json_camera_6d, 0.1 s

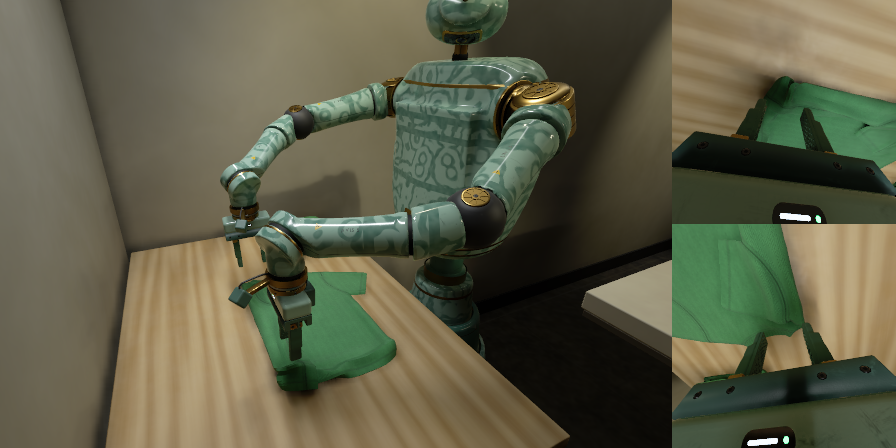R -218 91 933, 3 91 41, -94 17 -31, 50. L -84 215 655, -1 92 40, -42 -37 83, 49. Base. Camera 560, 0 -92 -40
{"right": {"position": [-0.218, 0.091, 0.933], "rotation": [0.353, 0.378, -0.856, -0.935, 0.174, -0.309], "gripper": 0.050}, "left": {"position": [-0.084, 0.215, 0.655], "rotation": [-0.910, 0.157, -0.385, -0.415, -0.367, 0.832], "gripper": 0.049}, "base": [0.000, 0.000, 0.000]}

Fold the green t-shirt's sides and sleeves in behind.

{"right": {"position": [-0.202, 0.067, 0.921], "rotation": [0.312, 0.377, -0.872, -0.950, 0.153, -0.273], "gripper": 0.050}, "left": {"position": [-0.079, 0.188, 0.651], "rotation": [-0.861, 0.195, -0.470, -0.508, -0.348, 0.788], "gripper": 0.049}, "base": [0.000, 0.000, 0.000]}
